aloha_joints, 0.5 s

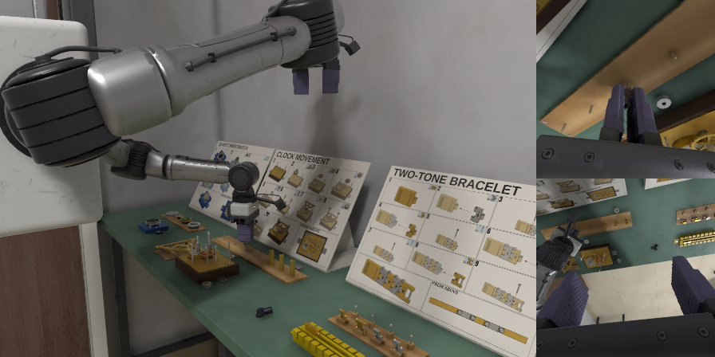R joints 108 1 -84 52 -79 105 -126, 607 22 452, 0 0 -100, 0 -100 0, 94. L joints 58 42 -73 91 67 -85 -3, 542 249 52, 0 0 -100, -76 -65 0, 8. Torso joints 358. Base. Camera -39 -776 424, 53 83 -17, 84 -54 -2
[1.015, 0.733, -1.280, 1.586, 1.163, -1.484, -0.058, 0.09, 1.879, 0.022, -1.470, 0.916, -1.385, 1.840, -2.206, 1.00, 0.358, 0.000, 0.000, 0.000]

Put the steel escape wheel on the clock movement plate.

[1.058, 0.752, -1.268, 1.631, 1.200, -1.534, -0.039, 0.00, 1.880, 0.021, -1.470, 0.914, -1.385, 1.840, -2.207, 1.00, 0.357, 0.000, 0.000, 0.000]
